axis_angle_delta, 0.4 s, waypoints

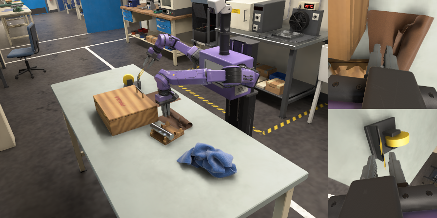R 447 -335 1039, 57 -25 -79, 72 -31 62, 25. L 566 147 926, 0 0 -100, -100 -3 0, 10. Base. Camera 1118 1264 1644, -38 -79 -48, -88 47 -8

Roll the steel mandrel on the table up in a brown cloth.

right position: 0.0 0.0 0.0
left position: 0.1 -0.1 -2.3; rotation: -0.09 -0.99 0.12 0.2; gripper: 1.0
base: 0.0 0.0 0.0
